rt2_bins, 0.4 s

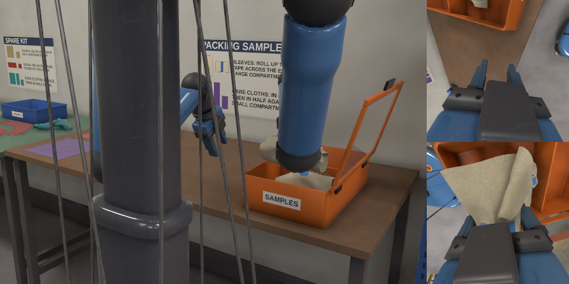R 545 2 183, 19 0 -98, 98 0 19, 82. L 420 194 204, 50 0 -86, -86 0 -50, 45. Base. Camera -617 -481 560, 80 53 -27, 56 -83 0

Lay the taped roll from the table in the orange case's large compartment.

0 128 128 128 128 128 128 58 128 128 128 128 128 128 132 128 127 128
